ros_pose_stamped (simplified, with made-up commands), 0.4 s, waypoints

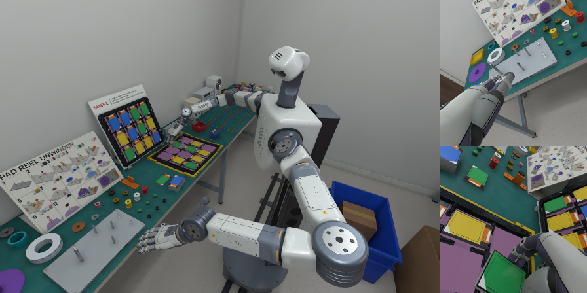R 575 -404 62, 2 -1 -100, 70 72 0, 54, tips 15 11 125, 24 80 125, 6 81 125, -10 41 60, -22 41 54. L 460 399 173, 0 0 -100, -97 26 0, 29, tips 56 -104 74, 27 -144 97, 4 -153 102, -18 -145 97, -40 -124 84. Base. Camera 347 797 854, -5 -83 -55, -100 2 6
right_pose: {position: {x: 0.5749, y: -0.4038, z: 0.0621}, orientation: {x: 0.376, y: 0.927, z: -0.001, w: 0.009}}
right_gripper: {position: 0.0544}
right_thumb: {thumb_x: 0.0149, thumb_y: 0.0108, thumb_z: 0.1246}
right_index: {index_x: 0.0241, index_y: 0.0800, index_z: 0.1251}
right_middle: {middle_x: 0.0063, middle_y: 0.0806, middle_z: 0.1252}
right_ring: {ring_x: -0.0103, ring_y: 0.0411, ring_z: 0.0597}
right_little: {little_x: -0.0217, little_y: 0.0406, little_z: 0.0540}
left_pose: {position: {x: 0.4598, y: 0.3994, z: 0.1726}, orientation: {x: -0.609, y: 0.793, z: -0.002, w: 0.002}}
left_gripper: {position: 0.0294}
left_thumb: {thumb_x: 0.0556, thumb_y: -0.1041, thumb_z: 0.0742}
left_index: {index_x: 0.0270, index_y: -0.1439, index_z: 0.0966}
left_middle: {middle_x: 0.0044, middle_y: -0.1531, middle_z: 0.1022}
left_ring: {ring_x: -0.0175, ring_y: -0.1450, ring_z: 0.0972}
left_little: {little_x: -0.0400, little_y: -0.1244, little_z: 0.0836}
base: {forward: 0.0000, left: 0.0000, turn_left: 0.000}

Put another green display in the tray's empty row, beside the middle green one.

right_pose: {position: {x: 0.5691, y: -0.4601, z: 0.0449}, orientation: {x: 0.254, y: 0.967, z: 0.004, w: 0.010}}
right_gripper: {position: 0.0398}
right_thumb: {thumb_x: 0.0151, thumb_y: 0.0170, thumb_z: 0.1244}
right_index: {index_x: 0.0238, index_y: 0.0765, index_z: 0.1248}
right_middle: {middle_x: 0.0061, middle_y: 0.0781, middle_z: 0.1254}
right_ring: {ring_x: -0.0105, ring_y: 0.0412, ring_z: 0.0596}
right_little: {little_x: -0.0213, little_y: 0.0406, little_z: 0.0539}
left_pose: {position: {x: 0.4596, y: 0.3998, z: 0.1720}, orientation: {x: -0.609, y: 0.793, z: -0.001, w: 0.002}}
left_gripper: {position: 0.0287}
left_thumb: {thumb_x: 0.0555, thumb_y: -0.1036, thumb_z: 0.0742}
left_index: {index_x: 0.0270, index_y: -0.1438, index_z: 0.0967}
left_ring: {ring_x: -0.0174, ring_y: -0.1441, ring_z: 0.0979}
left_little: {little_x: -0.0400, little_y: -0.1247, little_z: 0.0836}
base: {forward: -0.0001, left: -0.0001, turn_left: 0.000}
